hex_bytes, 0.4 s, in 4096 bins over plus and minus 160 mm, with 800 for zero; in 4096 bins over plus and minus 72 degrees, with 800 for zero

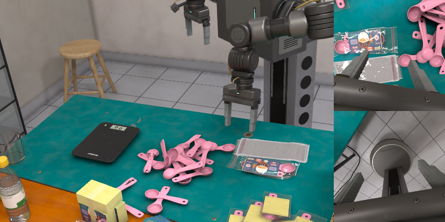R 54 719 1786, 0 100 0, -51 0 86, 110. L 152 835 1310, -10 96 -26, -77 9 63, 79. Camera 962, -5 50 86, 100 9 0

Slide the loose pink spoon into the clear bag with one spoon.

8008018008008008000007767A053F7FA7F6801000
